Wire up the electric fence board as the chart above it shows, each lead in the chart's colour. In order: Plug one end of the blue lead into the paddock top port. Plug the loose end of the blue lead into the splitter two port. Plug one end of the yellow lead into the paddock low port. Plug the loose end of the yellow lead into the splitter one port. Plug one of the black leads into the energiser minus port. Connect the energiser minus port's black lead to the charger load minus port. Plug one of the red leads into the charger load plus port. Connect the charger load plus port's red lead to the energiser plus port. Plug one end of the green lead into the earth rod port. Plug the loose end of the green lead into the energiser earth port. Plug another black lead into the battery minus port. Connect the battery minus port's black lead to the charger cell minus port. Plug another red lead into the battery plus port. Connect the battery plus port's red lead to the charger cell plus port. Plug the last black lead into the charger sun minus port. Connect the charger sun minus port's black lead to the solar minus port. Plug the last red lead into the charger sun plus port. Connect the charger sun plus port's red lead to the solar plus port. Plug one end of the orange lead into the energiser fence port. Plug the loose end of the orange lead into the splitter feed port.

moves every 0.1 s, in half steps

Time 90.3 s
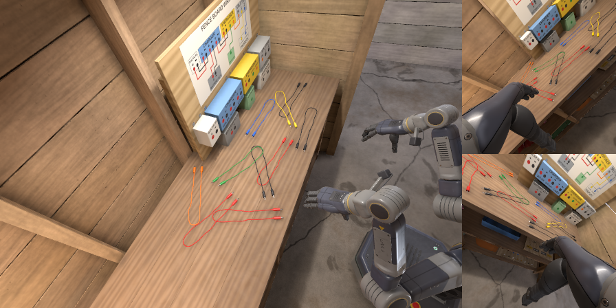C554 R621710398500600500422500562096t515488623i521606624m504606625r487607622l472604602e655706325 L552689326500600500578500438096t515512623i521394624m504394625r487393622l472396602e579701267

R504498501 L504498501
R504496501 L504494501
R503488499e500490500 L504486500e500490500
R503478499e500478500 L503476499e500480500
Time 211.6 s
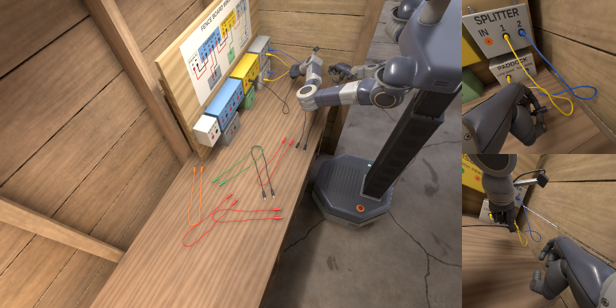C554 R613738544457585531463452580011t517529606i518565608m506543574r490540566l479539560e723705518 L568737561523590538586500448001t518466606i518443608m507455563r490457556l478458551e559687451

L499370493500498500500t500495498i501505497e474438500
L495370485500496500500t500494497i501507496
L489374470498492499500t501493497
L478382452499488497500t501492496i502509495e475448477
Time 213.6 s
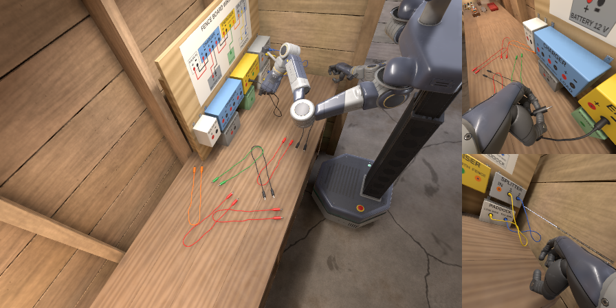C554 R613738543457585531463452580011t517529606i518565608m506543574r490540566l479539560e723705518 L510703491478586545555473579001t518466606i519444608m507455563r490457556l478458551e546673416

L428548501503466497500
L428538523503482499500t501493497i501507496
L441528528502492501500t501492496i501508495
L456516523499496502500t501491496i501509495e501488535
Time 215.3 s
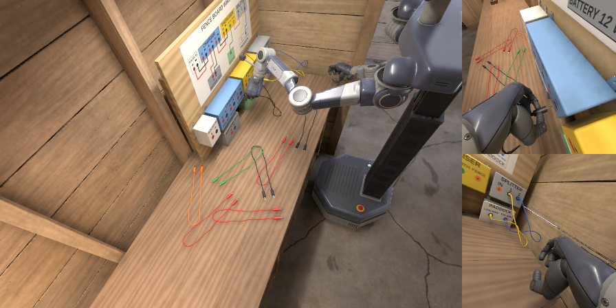C554 R612738544457585531463452580011t517529606i518565608m506543574r490540566l479539560e723705518 L490712497475589540537471588001t518466607i518443608m507455563r490457556l478458551e547671433

L492498503
L493498501
L494498500
L496500500
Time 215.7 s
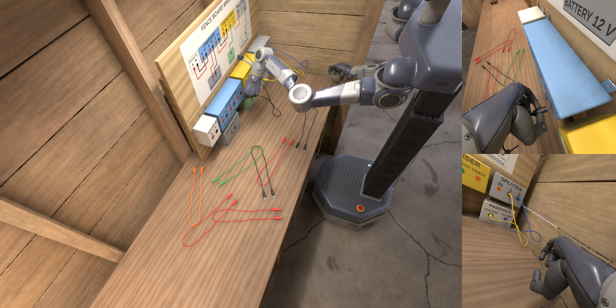C554 R612738543457585531463452580011t517529606i518565608m506543574r490540566l479539560e723705518 L488712498475589539537471588001t518466607i518443608m507455563r490457556l478458551e547670434

L497500501
Lt501494497
Lt501493497i501508496
Lt501491496i502509495
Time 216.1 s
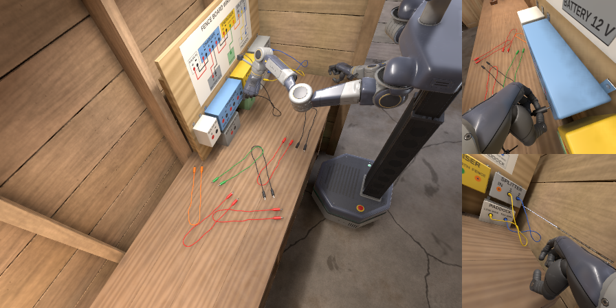C554 R613738543457585531463452580011t517529606i518565608m506543574r490540566l479539560e723705518 L488712498475589539537471588001t518466606i518443608m507455563r490457556l478458551e548670435

L498500499t502488494i503512493m500500501l500500501
L494498504t503479487i504519486r500501501l500501501
L491496507t505471479i507526478
L489496511t505471479i507526477
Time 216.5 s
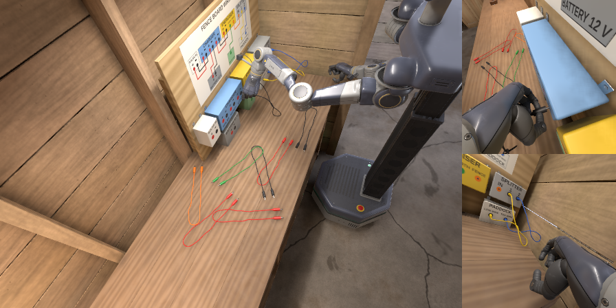C554 R613738543457585531463452580011t517529606i518565608m506543574r490540566l479539560e723705518 L487712499475589539537471588000t517465606i518444608m507455563r490458557l478459552e548670436

L488494514i507527477r500499500l501500500
L485492516i507528476m500500499r500499499
L482492517
hold
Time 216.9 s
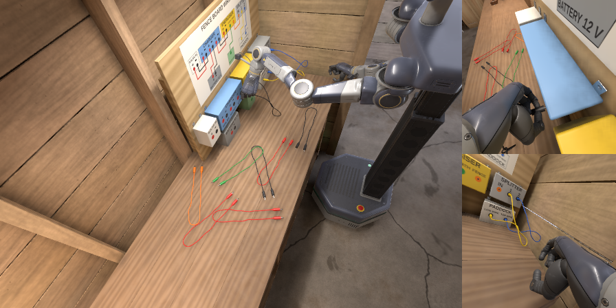C554 R613738543456585531463452580011t517529606i518565608m506543574r490540566l479539560e723706518 L486711500476589539536471589000t515461605i518441609m507455563r490457556l478459551e549668440

L488494513
hold
hold
L499496502
